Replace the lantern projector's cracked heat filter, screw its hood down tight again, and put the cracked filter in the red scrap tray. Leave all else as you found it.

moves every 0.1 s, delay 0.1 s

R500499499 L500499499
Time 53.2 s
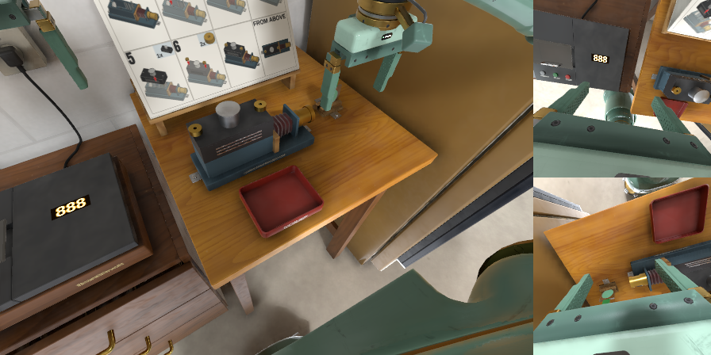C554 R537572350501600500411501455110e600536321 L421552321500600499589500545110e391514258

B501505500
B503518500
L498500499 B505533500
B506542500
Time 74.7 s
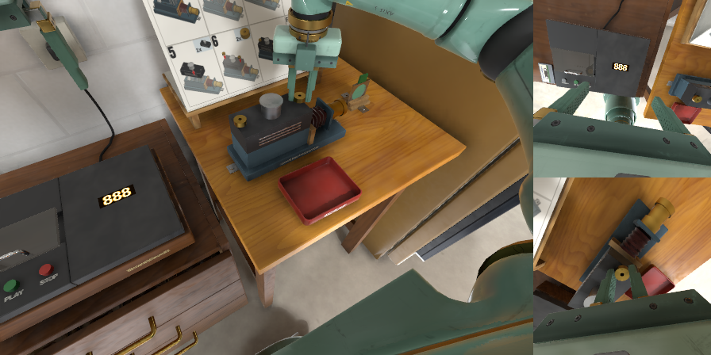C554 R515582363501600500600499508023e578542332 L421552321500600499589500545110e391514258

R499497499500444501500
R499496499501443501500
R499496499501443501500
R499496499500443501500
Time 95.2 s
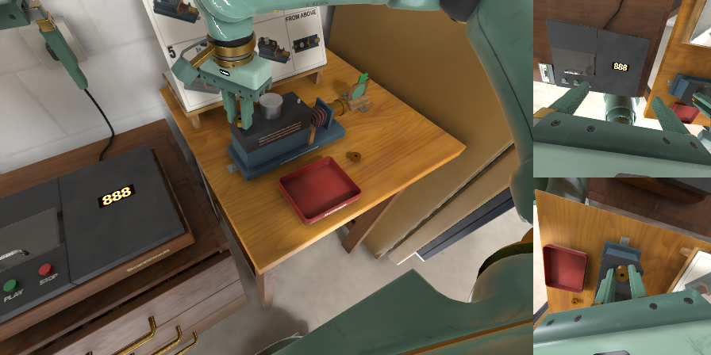C554 R485583346500600500415500553022e556522336 L421552321500600499589500545110e391514258

R499499500500477500500
R499499500500456500500
R499499500500446501500
R499499500500443501500e501519502
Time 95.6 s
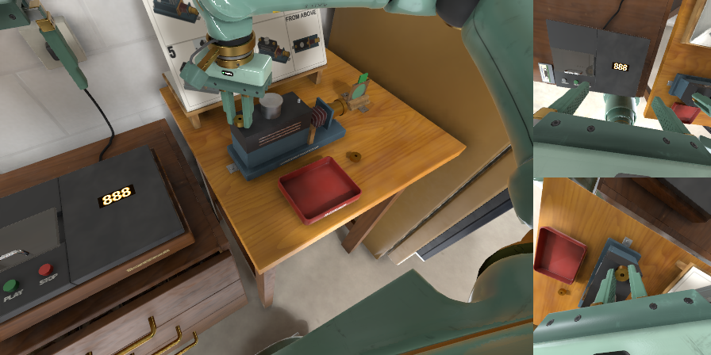C554 R485583346500600500401500513022e556526336 L421552321500600499589500545110e391514258

R499499500501443501500
R498499500501443501500
R498499500500443501500
R498499500500443501500e498519501
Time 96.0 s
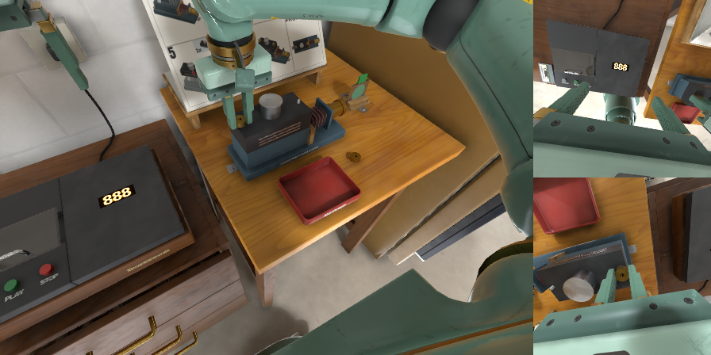C554 R485583346500600500424500435022e556533337 L421552322500600499589500545110e391514259

R498499500501443501500
R498498500501443501500
R498498499501443501500e497519500
R498498499501443501500
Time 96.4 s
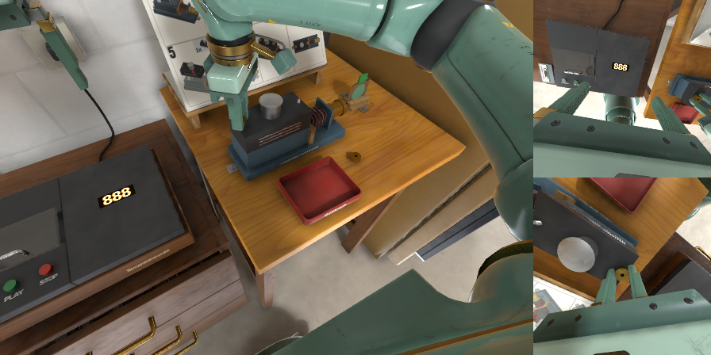C554 R485583346501600500498500400022e555541337 L421552321500600499589500545110e391514258

R498498499500443501500
R498498499500443501500
R498498499500443501500e495520497
R498498499500443502500
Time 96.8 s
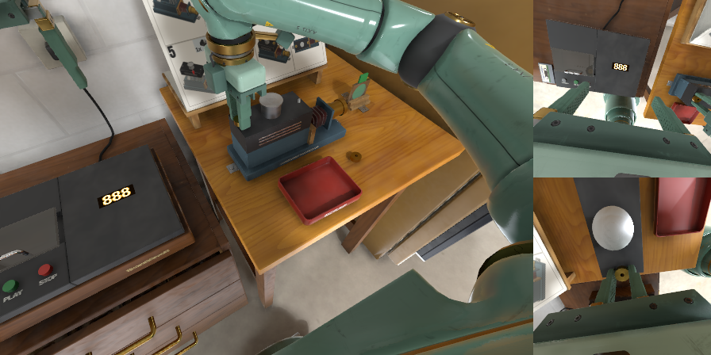C554 R485583346501600500573499431022e553548336 L421551321500600499589501545110e391514258

R498498499500443502500e499509498
R499498499501443502500e500501500
R499498499501443501500e501500500
R499498499500442501500e500500500
